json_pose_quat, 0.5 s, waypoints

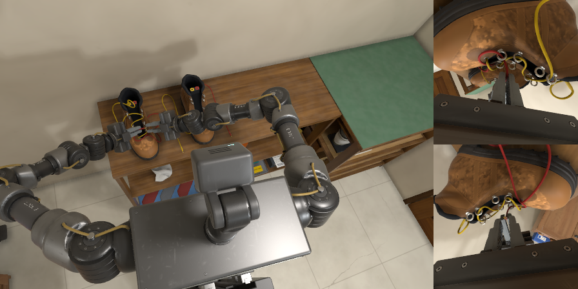R 556 118 144, 30 82 -49, -77 -9 -63, 14. L 563 168 131, 49 -71 -51, 78 9 62, 4. Base. Camera -26 91 1196, 39 -19 -90, -24 -97 10
{"right": {"position": [0.556, 0.118, 0.144], "rotation": [0.495, -0.730, 0.459, 0.105], "gripper": 0.014}, "left": {"position": [0.563, 0.168, 0.131], "rotation": [0.495, 0.673, 0.548, -0.042], "gripper": 0.004}, "base": [0.000, 0.000, 0.000]}

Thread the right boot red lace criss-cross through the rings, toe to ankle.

{"right": {"position": [0.563, 0.108, 0.140], "rotation": [0.478, -0.734, 0.483, 0.012]}, "left": {"position": [0.572, 0.174, 0.130], "rotation": [0.422, 0.663, 0.613, 0.080], "gripper": 0.000}}
